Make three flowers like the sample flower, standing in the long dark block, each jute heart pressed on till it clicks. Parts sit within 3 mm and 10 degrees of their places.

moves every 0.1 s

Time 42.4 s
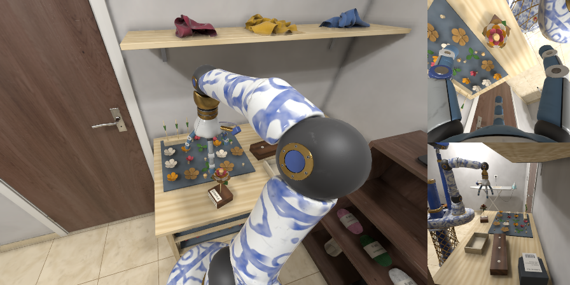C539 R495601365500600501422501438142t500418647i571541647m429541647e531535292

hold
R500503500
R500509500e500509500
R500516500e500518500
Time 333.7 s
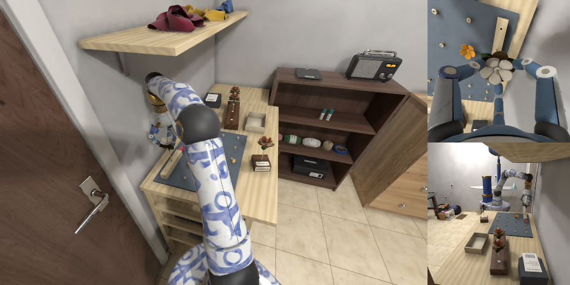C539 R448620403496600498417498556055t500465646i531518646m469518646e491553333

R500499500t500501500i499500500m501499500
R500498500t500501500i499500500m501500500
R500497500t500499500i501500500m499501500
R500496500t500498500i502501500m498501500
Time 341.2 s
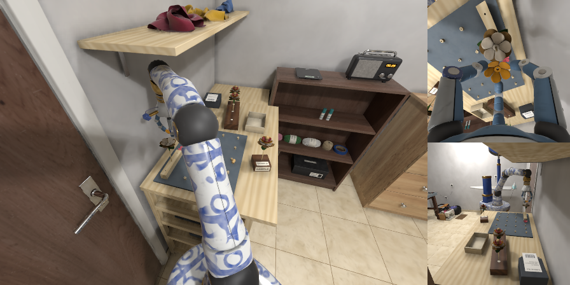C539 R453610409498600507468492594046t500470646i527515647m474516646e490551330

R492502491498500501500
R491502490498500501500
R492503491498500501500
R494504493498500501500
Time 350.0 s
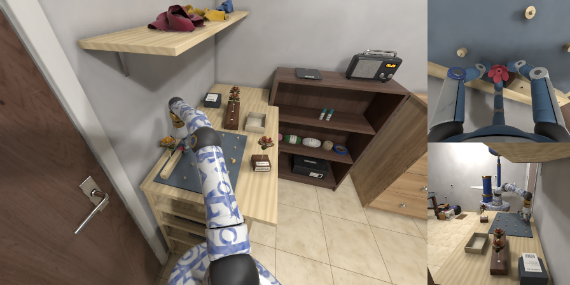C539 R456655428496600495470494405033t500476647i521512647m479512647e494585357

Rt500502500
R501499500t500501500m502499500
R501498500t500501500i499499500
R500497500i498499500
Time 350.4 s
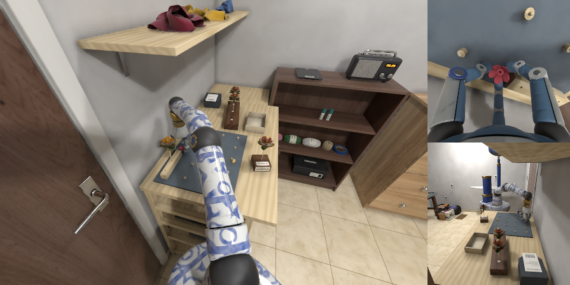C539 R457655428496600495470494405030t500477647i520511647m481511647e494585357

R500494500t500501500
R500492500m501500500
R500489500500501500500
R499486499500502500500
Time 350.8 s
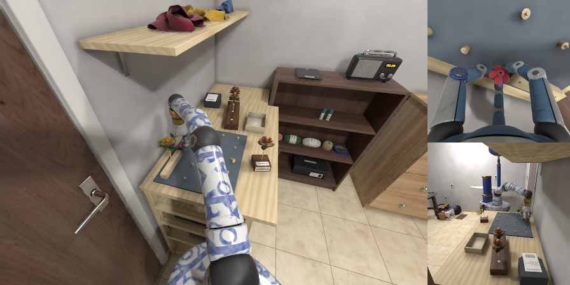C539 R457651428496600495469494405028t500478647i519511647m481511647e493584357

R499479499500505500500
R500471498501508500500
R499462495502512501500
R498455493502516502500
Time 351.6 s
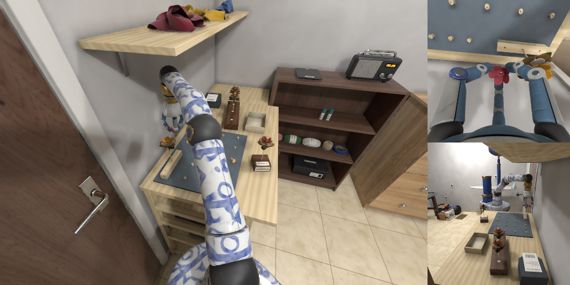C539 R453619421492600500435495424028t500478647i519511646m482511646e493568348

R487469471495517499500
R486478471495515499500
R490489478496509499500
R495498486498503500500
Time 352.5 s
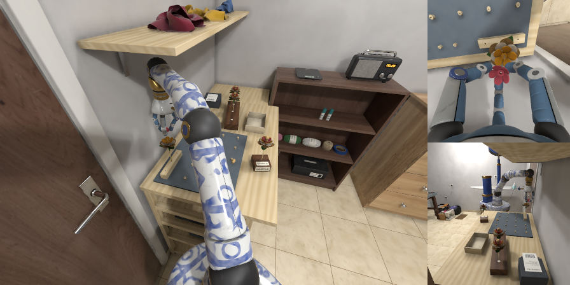C539 R447610408493600495421491440028t500478647i519511646m482511646e492560341

R502503497503501496500
R503505493506501492500
R503505490507500490500
R503506491507500490500
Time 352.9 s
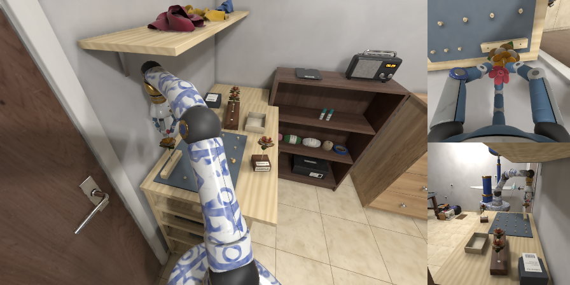C539 R448611406500600500420500440028t500478647i519511646m482511646e492555336

R502507494506500492500
R501506495505500494500
R501504497
R500503499
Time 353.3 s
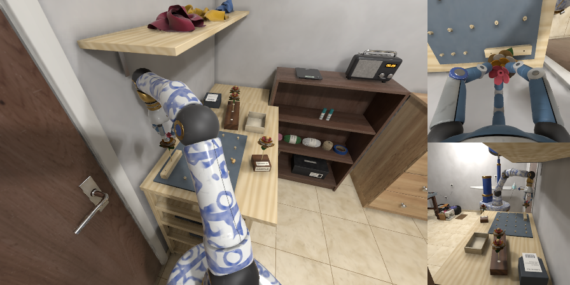C539 R449614404511599508421514441028t500478647i519511646m482511646e491552332

hold
hold
hold
R500501500
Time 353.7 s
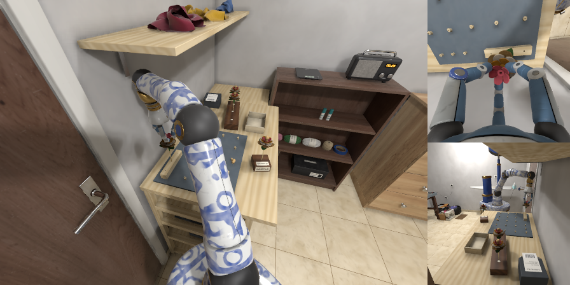C539 R449615404511599508421514441028t500478647i519511646m482511646e490552332

R500503500
R501504500
R501503500
R500503500
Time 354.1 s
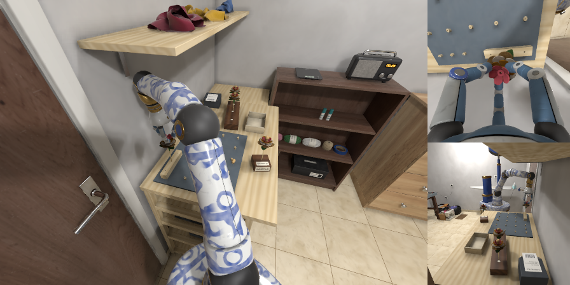C539 R450616404511599508421514441028t500478647i519511646m482511646e491552332

R499503499
hold
R500500500
hold
hold
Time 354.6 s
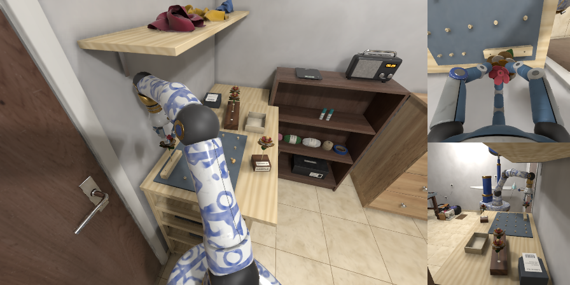C539 R449617404511599508421514441028t500478647i519510646m482511646e491552332

hold
Rm499500500
Rt500498500i503502500m497501500
Rt500493500i507504500m493504500
Rt500490500i509505500m491505500
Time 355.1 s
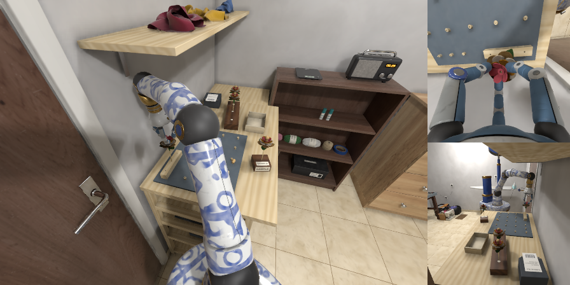C539 R449617404511599508421514441031t500475647i520512646m480512646e491552332

Ri509505501m491505501
hold
Ri502501500m498501500
hold
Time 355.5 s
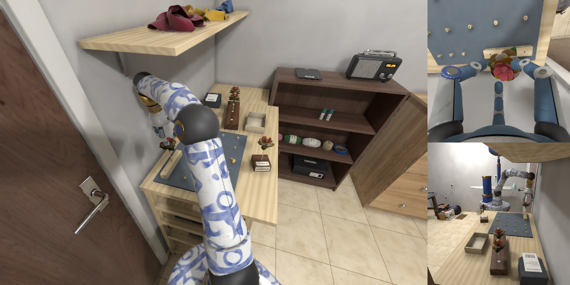C539 R449617404511599508421514441049t500468647i528516647m472516647e491552332

hold
R500499500
hold
hold
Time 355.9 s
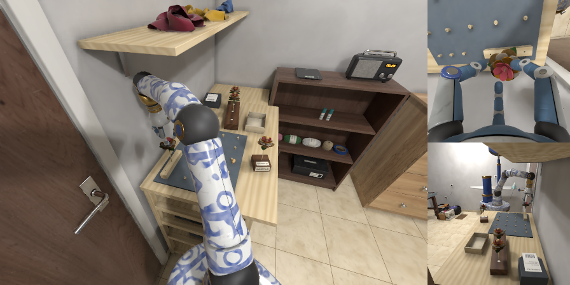C539 R449617404511599508421514441049t500468647i528516647m472516647e491552332

R500499500
R500498500
R500498500
R500497500
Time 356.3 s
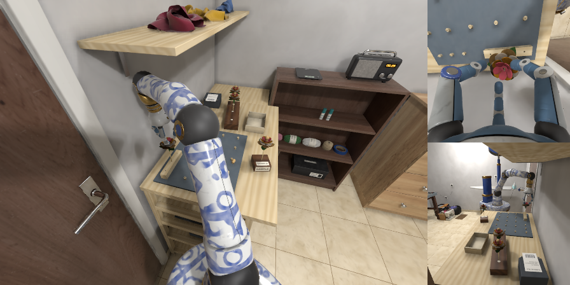C539 R449616404511599508421514441049t500468647i528516647m472516647e491552332

R500494500
R500490500
R501487500500501500500
R503484500500506500500
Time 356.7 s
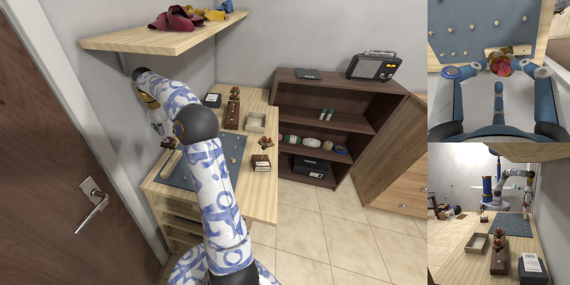C539 R449612404511599508420514441049t500468647i528516647m472516647e490552332

R506481500500511500500
R508484501500514500500
R508489501500514500500
R505495501500509500500
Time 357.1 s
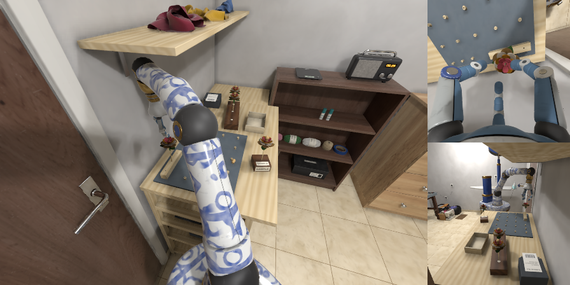C539 R452606404512599506412514455049t500468647i528516647m472516647e490552332

R502498500
hold
hold
Rt500510503i493496500m507496500
Rt500518497
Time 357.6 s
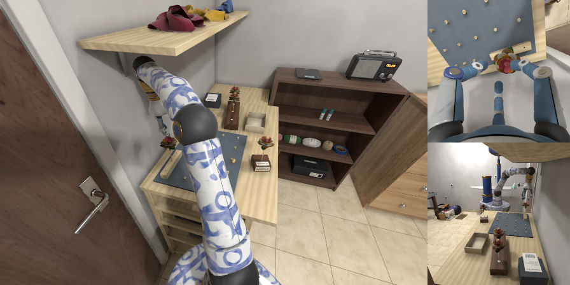C539 R453605404513599506410514459046t500470647i527515647m473516647e490552332

Rt500523492
Rt500525489
Rt500520490
Rt500517491
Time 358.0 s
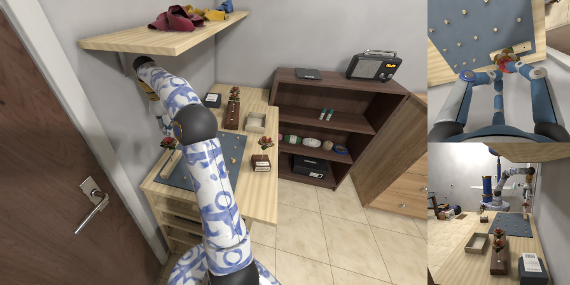C539 R453605404513599506410514459018t500502636i521512646m479512646e490553332

Rt500516490
Rt500512492
hold
Rt500503497
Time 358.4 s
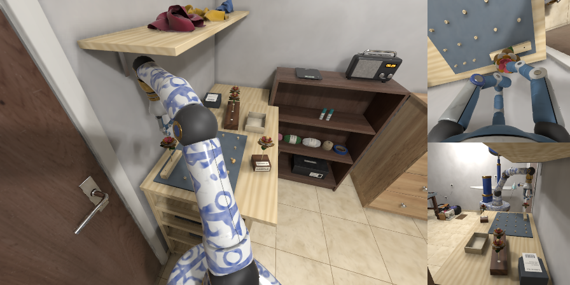C539 R453605404513599506410514459027t500516627i521512646m479512646e490553332

Rt500502496
Rt500500497
R502501500500501500500
R510505501500502500500t500500497
R518509502500505500500t500501496
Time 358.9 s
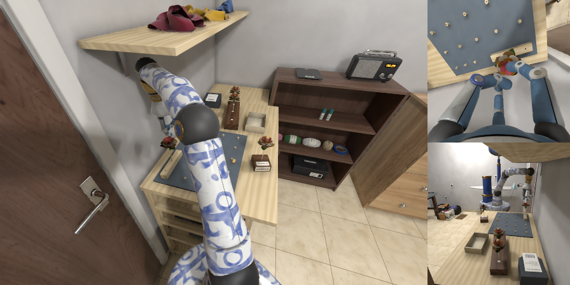C539 R456607404513599505409514461028t500517622i521512646m479512646e491552332

R521509502500510502500t500502496
R519509502500516503500
R518508502499519503500
R517508502499519502500
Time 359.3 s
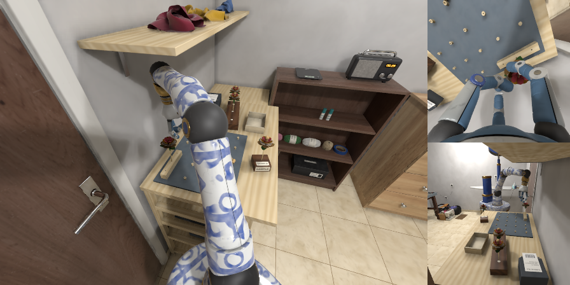C539 R464611405510599502402510484029t500519619i521512646m479512646e495550331

R517508502499519502500
R517508502500519502500t500500501
R517509502499519502500
R518509502499519502500t500499502
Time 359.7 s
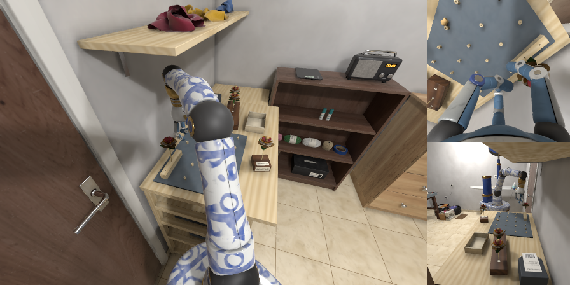C539 R470614406508600499401508509029t500519620i521512646m479512646e498550331

R517509502499519502500
R517508501498519502500t500499502
R516508501498519501500t500500502
R517509502498519501500t500500502
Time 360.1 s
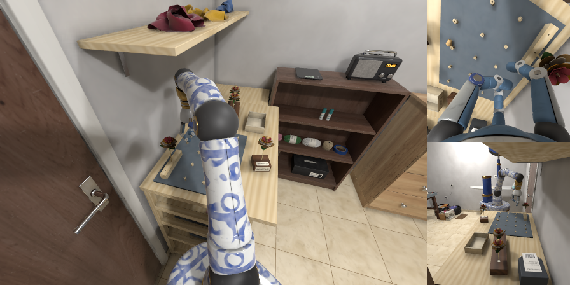C539 R478619406504600494408506540029t500518623i521512646m479512646e501550332

R517509502498519501500t500499502
R517509502498519501500t500499503
R517509502498519500500t500500502
R517508502498519500500t500501498
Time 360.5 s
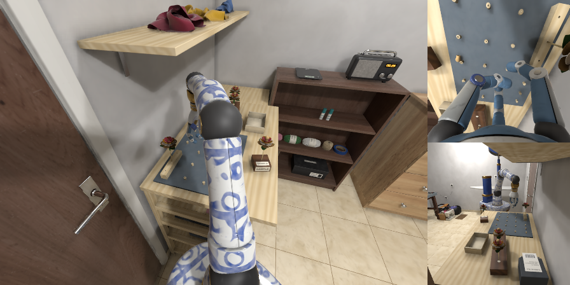C539 R485623407501599490423507564028t500517626i521512646m479512646e503551333

R517508502498519500500
R516509502498519500500e509504505
R517509502497519500500
R517509502497519500500
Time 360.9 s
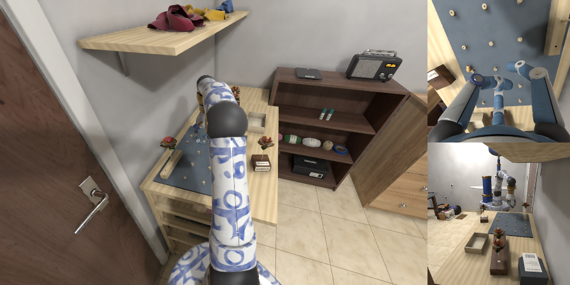C539 R493626408497599486445510583029t500518623i521512646m479512646e506552336

R517509502497519499500t500500501
R516509502497518499500t500499502
R516509502497518499500t500499502
R517509501497519499500
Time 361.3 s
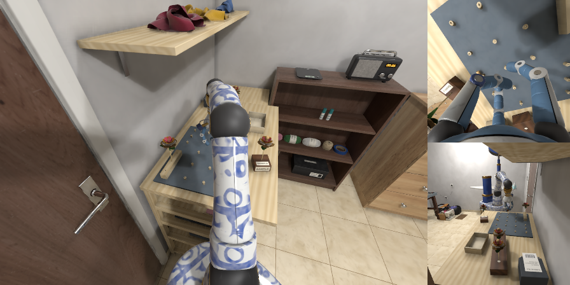C539 R499630408495598483466514593028t500517625i521512646m479512646e508554338

R517510501496519499500t500501498
R517510502496519499500
R516510502496518498500
R516510502496518498500
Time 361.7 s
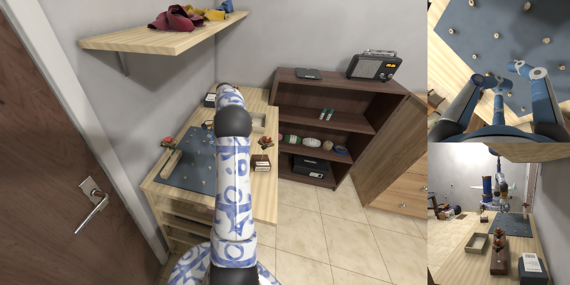C539 R507635409491597478497521598029t500518623i521512646m479512646e511557341

R516510502496519498500t500500499
R516510502496519497500t500500497
R515510502496518497500
R516511502495518497500t500500497
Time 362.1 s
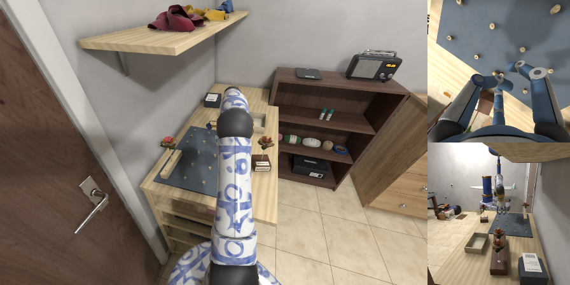C539 R513639410489596475525527593029t500518620i521512646m479512646e513561345

R517513502495518498500
R517514501496516498500
R512511501498509498500
R506508501t500500501
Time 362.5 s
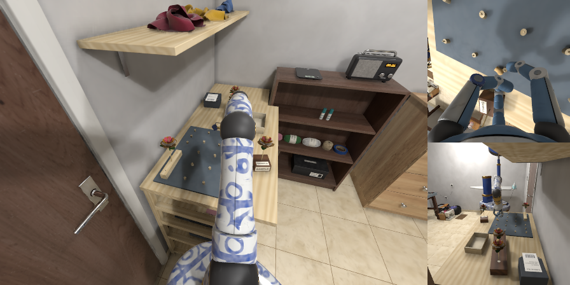C539 R519644410486595472542531585029t500518618i521512646m479512646e515566348

hold
R501501500500500500500t500500501
Rt500500501
Rt500500502
R500501500t500500502
R501504501t500499502
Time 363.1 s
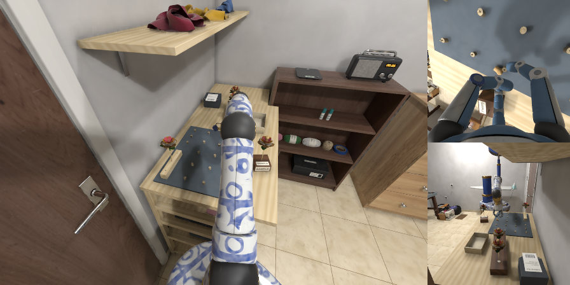C539 R520645410486595472543531585029t500518621i521512646m479512646e516567349

R503509503t500499502
R505515506500501500500t500499503
R506519507t500499503
R504517504500501500500t500499503
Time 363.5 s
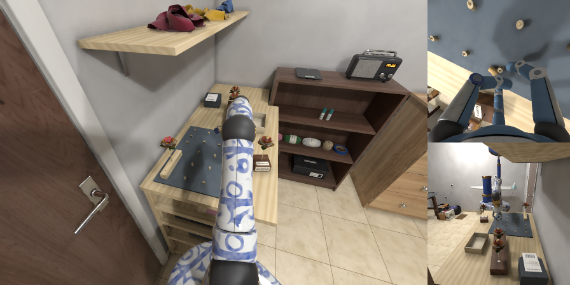C539 R521651412486595472543531585028t500517625i521512646m479512646e517571352

R501512501
R498507497t500501498
R497504494t500501496
R496501493501500500500t500501497
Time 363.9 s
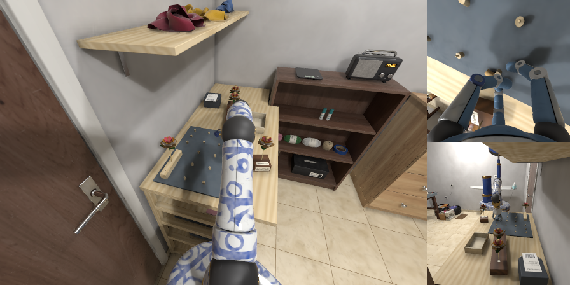C539 R521655411486595472544531584028t500517624i521512646m479512646e517571352

R496500492
R496500492t500500499
R495500492t500501497
R495499493t500500497
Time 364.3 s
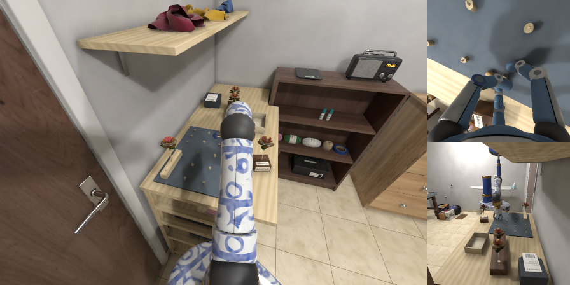C539 R519655408486595473544531584029t500518621i521512646m479512646e515567349

R495499493t500500497
R496497495t500500498
R498493498499500500500
R502489498496500502500
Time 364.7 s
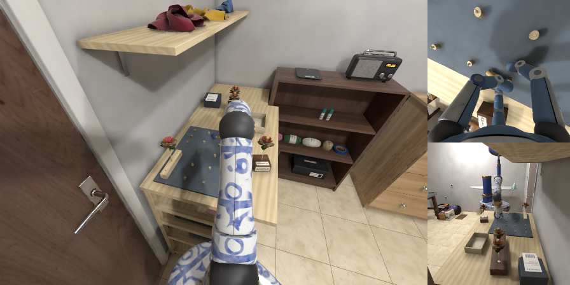C539 R518654406486595472544531584029t500518618i521512646m479512646e515565348

R505488497493500504500
R507488494488500506500
R508489492485500507500t500500501
R506492493487500507500
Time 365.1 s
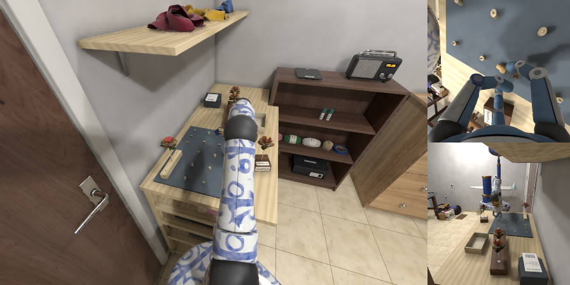C539 R520648403479588458541547578029t500518618i521512646m479512646e519571352

R504495494491500505500t500500502
R502497496495500502500
R501499499497500501500t500500502
R501500499t500499502
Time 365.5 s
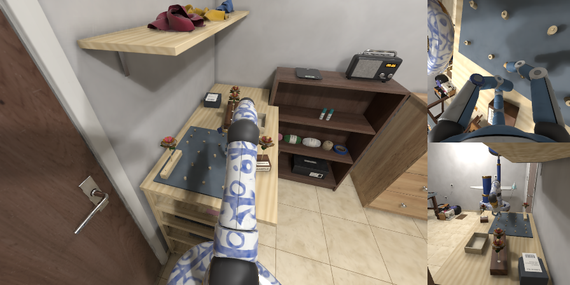C539 R521647402475583451538556574029t500518620i521512646m479512646e521576354

Rt500499502
Rt500499502
Rt500500502
Rt500500501
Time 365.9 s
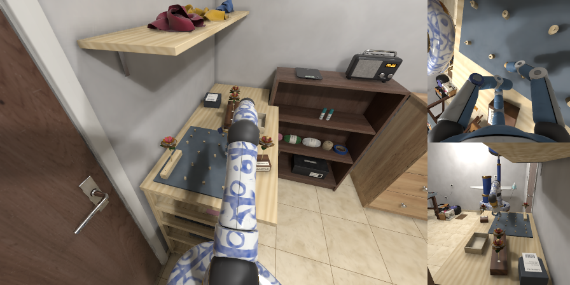C539 R521647401474583450538556574028t500517623i521512646m479512646e521576354

R499502501t500500499
R498506502500499500500t500500499
R498510503499498501500
R498511504499498501500t500500499
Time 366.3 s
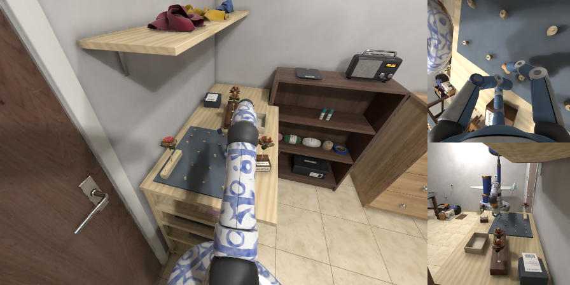C539 R521649402475583450537556574028t500518623i521512646m479512646e521579356

R499511503499498500500
R499509502
R499508501
R500506500
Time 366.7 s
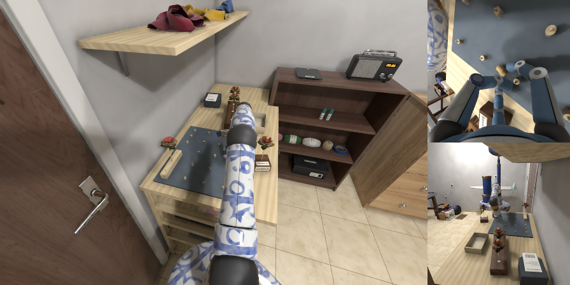C539 R520653403476582448535557574028t500517622i521512646m479512646e521582357

R500504499t500500499
R500502500
Rt500500499
Rt500500498
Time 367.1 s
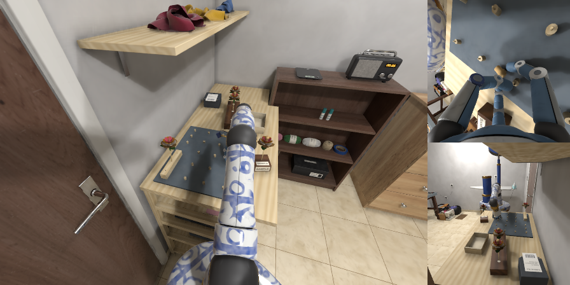C539 R520655403476582448535557574028t500518621i521512646m479512646e521583357

Rt500501499
hold
Rt500500501i497499501m503499501
Rt500500502
hold
Rt500499503i498498501m502498501
